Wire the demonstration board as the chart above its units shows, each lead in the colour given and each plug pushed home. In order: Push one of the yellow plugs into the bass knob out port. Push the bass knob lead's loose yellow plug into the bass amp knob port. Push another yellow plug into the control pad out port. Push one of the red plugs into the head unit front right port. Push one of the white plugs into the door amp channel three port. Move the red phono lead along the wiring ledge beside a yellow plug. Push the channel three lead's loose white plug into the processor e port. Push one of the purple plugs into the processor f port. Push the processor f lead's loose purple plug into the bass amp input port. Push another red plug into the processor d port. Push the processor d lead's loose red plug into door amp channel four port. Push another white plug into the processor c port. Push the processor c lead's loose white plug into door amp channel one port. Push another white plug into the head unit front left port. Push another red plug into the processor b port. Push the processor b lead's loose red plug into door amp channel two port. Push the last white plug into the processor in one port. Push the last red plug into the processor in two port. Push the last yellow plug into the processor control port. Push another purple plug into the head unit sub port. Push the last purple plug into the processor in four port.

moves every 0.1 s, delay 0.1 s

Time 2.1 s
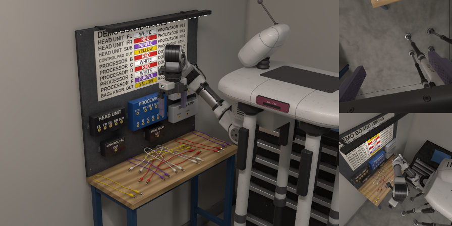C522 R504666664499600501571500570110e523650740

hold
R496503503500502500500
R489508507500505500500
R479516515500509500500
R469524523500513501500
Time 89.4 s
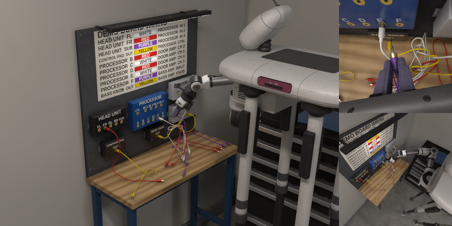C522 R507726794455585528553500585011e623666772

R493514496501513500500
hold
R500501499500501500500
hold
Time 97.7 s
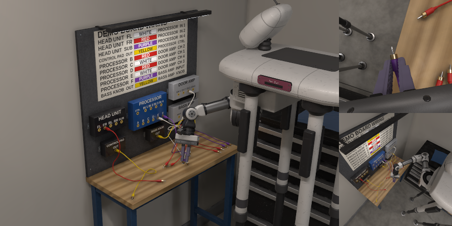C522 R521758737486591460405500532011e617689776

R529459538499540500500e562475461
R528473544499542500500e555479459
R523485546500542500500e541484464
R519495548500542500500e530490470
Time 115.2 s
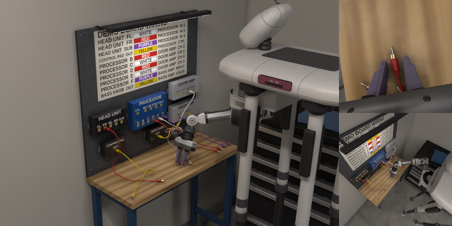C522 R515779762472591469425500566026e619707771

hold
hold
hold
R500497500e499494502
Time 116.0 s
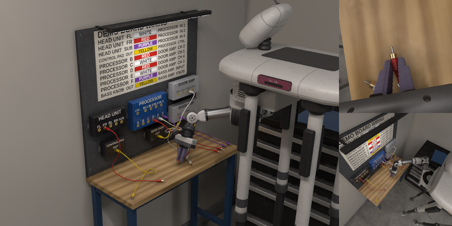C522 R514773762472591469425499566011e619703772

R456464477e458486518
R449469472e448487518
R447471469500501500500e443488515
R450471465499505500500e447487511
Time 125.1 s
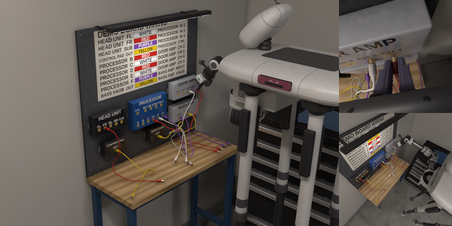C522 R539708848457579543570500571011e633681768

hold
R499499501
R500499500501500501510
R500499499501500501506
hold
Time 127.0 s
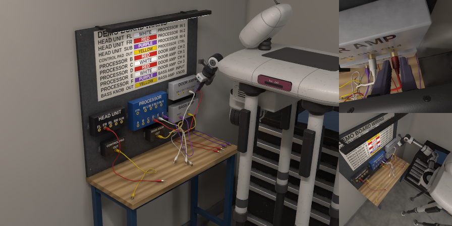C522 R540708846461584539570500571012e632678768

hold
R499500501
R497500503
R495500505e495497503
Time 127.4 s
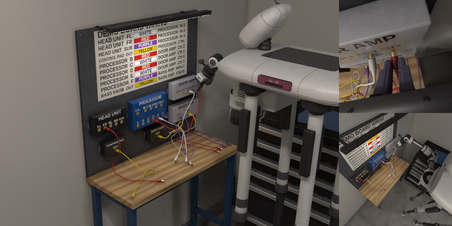C522 R540708846462584538570500571011e631678769

R493500507e495496503
R491500509
R490500510
R491501508
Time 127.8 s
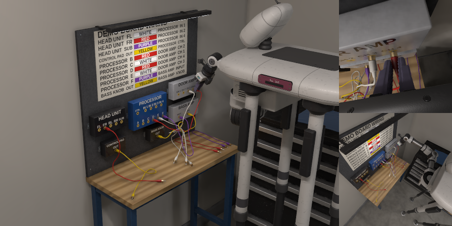C522 R540707847462585537570500571011e630677770

hold
hold
hold
R496501503
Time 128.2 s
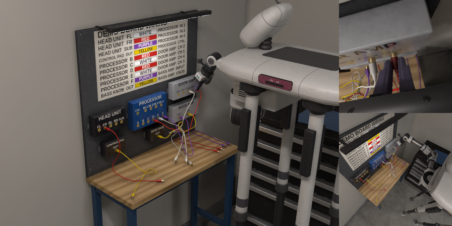C522 R539707847463585537570500571011e629677770

R499501500503500502515
R500501499
hold
hold
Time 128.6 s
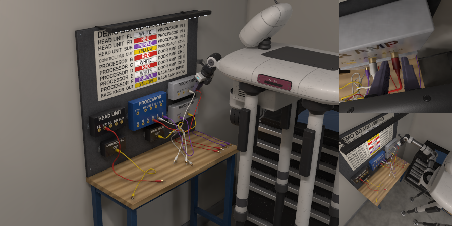C522 R539708847462584538570499571026e630677769

R501498500
R503490498
R505481492500499500500
R506473479499497499500e510485492
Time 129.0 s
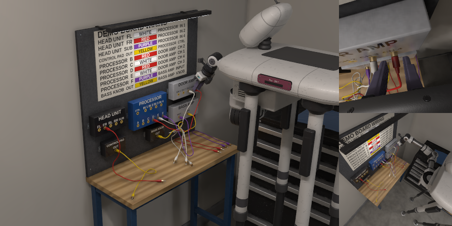C522 R540705847461584539570499571026e631677769

R505472463498495498500e513482489
R499482448498491497500e516488487
R493497437497488496500e515495488
R489510433496484494500e510500492
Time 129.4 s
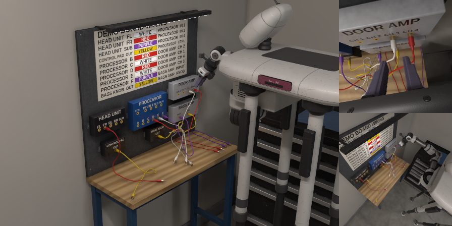C522 R541696829461586533563499578026e636671765

R487519434496480492500e506505496
R485528437496476491500e500507501
R484535440496472489500e492507507
R483540443497469488500e487507511
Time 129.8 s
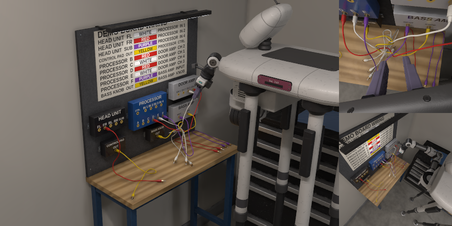C522 R535705803463591518537497593026e639672762

R482542447498468487500e479507516
R480543450500467486500e472504520
R479544454502466486500e462504523
R477546458504466486500e458502524
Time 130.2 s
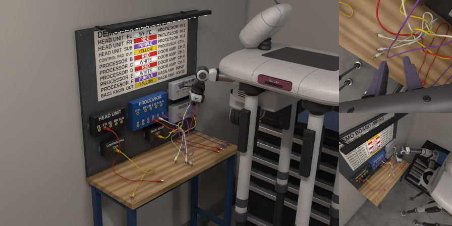C522 R527722781478597502490495599026e631675769

R475549463505466487500
R475552472507467488500
R476555481508468489500
R479554493509471491500e453512513
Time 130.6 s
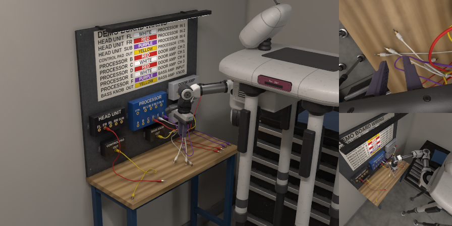C522 R515747766497600506438494578026e605679780

R483550502508476494500e462510508
R488538506506483496500
R493525506504489498500
R496512504
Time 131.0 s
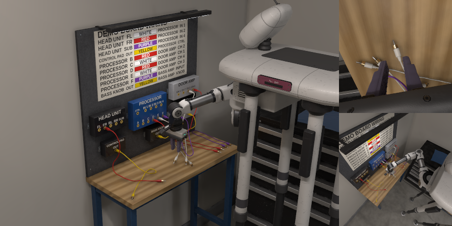C522 R510762767502599514420493559026e594682783

hold
hold
R500499499500500500500
R500500500
R501504501501500500500
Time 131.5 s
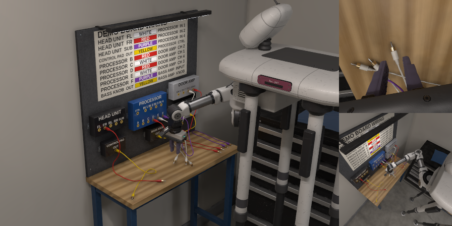C522 R510764768502599515418493557026e593684783

R502509502502501500500
R502513502502502500500
R501516502502502500500
R501515502502502501500
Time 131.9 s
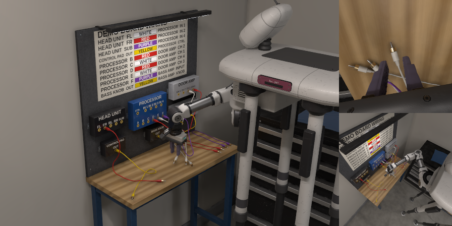C522 R510768768502599517419491558026e593685783

R502513502502501501500
R501510503502501500500
R501509503
R501509503
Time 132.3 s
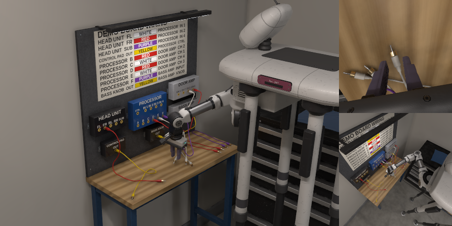C522 R511773769501598520420489559026e592688783

R501507502
R500504501
hold
R500500500
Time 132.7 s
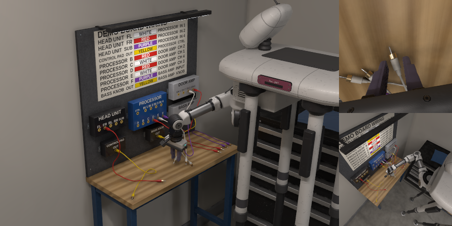C522 R511776770502598520420489559026e592690783

hold
R500500500500500500474
R500500500
hold
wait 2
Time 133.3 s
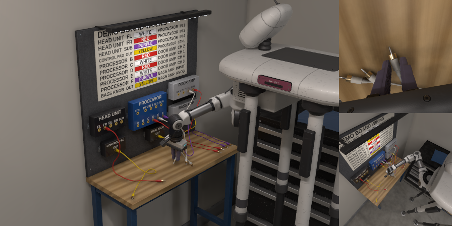C522 R511776770502598520420489559012e592690783

hold
R500498500
R499491497
R498482494500501500500
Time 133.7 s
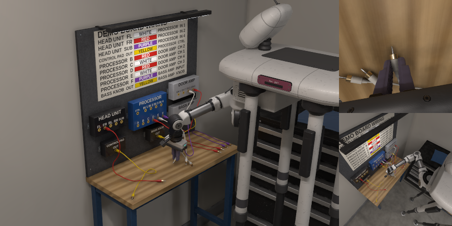C522 R511776770502598520420489559011e592690783

R499468491499504501500e503483501
R500457488497510502500e506479501
R501447486494519504500
R501443487491527506500
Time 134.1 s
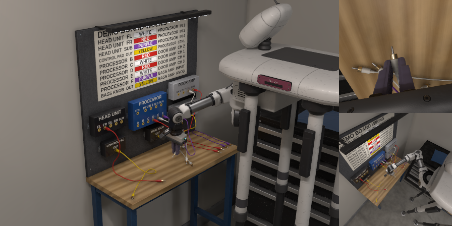C522 R510761766501598517427489567011e594682783

R496445490490532509500
R489453494491536510500e510494499
R482463498492537511500
R477471503494537512500
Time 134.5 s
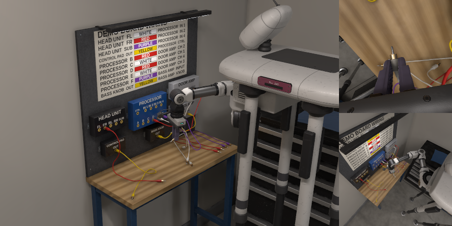C522 R509741762495600507461492592011e599680782

R474480507496537513500e499504501
R472484511498537514500e496502501
R471490514500537514500e491502502
R470495516502536514500e486503502
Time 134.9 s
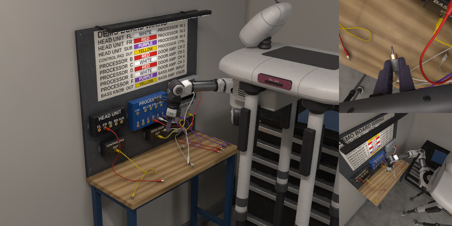C522 R498732765480598507515496599011e598680782

R473499517503533512500
R477502516504529510500
R483502513504522508500
R490502509503515505500
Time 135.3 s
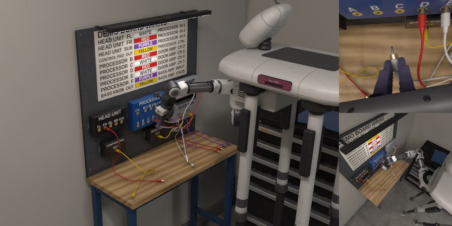C522 R487731772470592523559499580011e591682783

R495501504
R498500501501503501500
hold
R500500499500500500500
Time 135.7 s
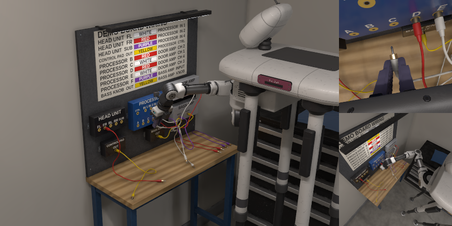C522 R484731775469590530570500571011e588683783

hold
hold
hold
R499500503
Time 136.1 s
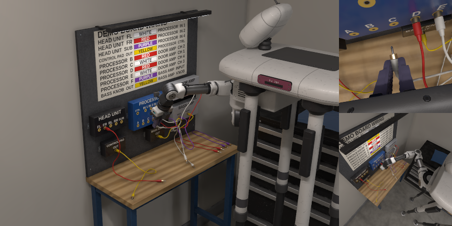C522 R484731774469590531570500571011e588683783

R498500507
R497500511499500499500
R495501513
R493501512499500500500e495498500
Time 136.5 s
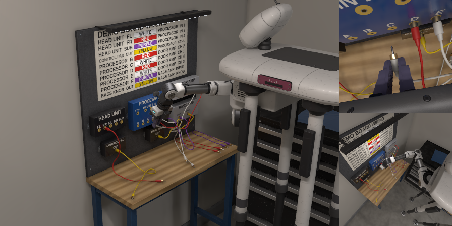C522 R484731777470590530570500571011e588683783

R492500511499500500500
R492499510
R492500508
R492500507501500501500
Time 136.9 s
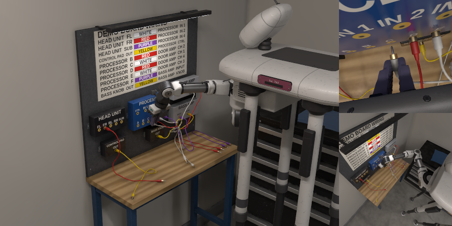C522 R480731782470591529570500572011e586683783

R492500507
R491500508501500501500
R491500508501500502500
R490500509
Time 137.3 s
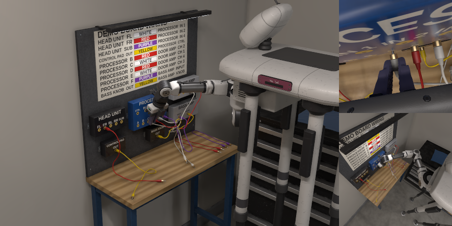C522 R478731784471591529570500571011e584683783

R489500510
R491500507502500502500
hold
hold
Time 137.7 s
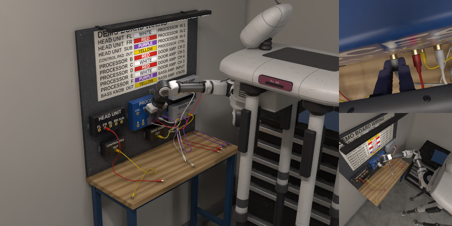C522 R477731785471591529570500572011e583683783

hold
R496500503
R499501500502500503515e506498500
R500500499
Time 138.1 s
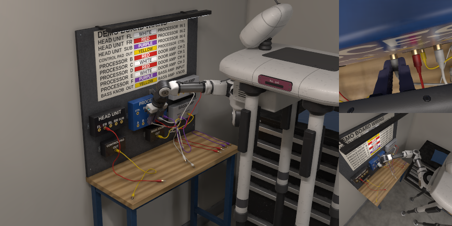C522 R477731785470591530570499571011e583683783

hold
hold
R500500499
hold
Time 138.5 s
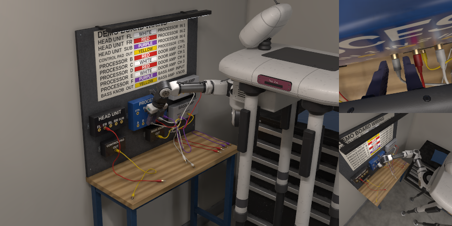C522 R477731785469590531570500572026e584683783

R501499500
R503491497
R507480493500499500500
R516469485498491498500
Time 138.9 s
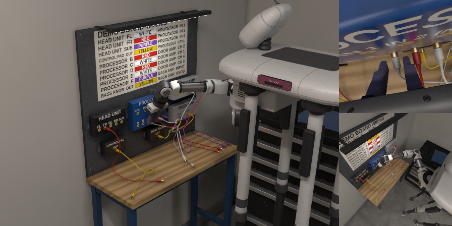C522 R478729784469590531570500572026e585682783

R526463477497482495500
R537465468496469491500e530482496
R545472462496458488500e533487495
R547488464497452486500e529496495
